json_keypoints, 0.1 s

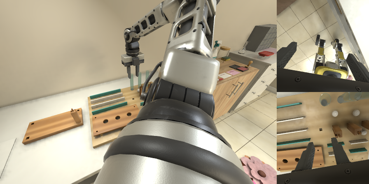R 267 -599 1037, 0 0 -100, -70 -72 0, 38. L 366 170 1254, 0 0 -100, 0 -100 0, 110. Base. Head -72 38. Camera 67 -82 1348, 25 -75 -62, -95 -31 0
{"right": {"points": [267.3, -599.4, 1156.6, 287.3, -578.2, 1036.7, 247.1, -619.5, 1036.6]}, "left": {"points": [366.1, 169.5, 1373.9, 366.1, 104.5, 1253.9, 365.9, 234.5, 1254.0]}, "base": [0.0, 0.0, 0.000], "head": [-1.253, 0.666]}

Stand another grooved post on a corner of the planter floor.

{"right": {"points": [268.3, -598.9, 1156.6, 288.0, -577.9, 1036.6, 247.8, -619.2, 1036.7]}, "left": {"points": [365.8, 170.7, 1373.9, 365.9, 105.6, 1254.0, 365.7, 235.6, 1253.8]}, "base": [0.0, 0.0, -0.036], "head": [-1.250, 0.666]}
